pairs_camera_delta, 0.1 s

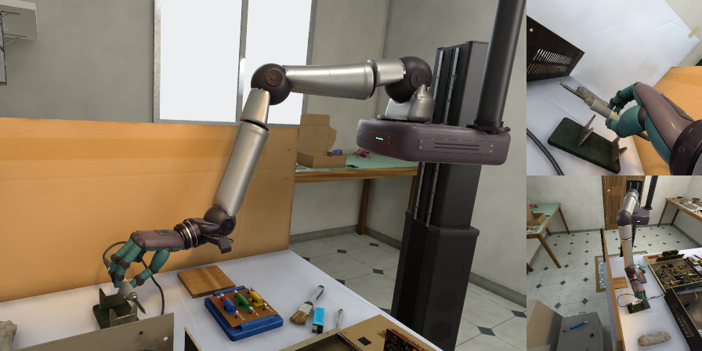R -272 209 700, -57 79 -22, -56 -57 -60, 14, tips 16 32 124, 25 61 125, 7 60 125, -10 43 56, -22 42 51. Base. Camera 465, 7 -98 -20

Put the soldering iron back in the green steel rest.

position x=-3 y=+9 z=+1 rotation rx=-1.2 ry=+1.3 rz=+0.0 grip=-14 thumb thumb_x=+2 thumb_y=+27 thumb_z=-11 index index_x=-3 index_y=-14 index_z=-5 middle middle_x=-1 middle_y=-13 middle_z=-6 ring ring_x=+0 ring_y=-1 ring_z=+0 little little_x=+1 little_y=+0 little_z=+0 | base forward=+0 left=+0 turn_left=+0.0
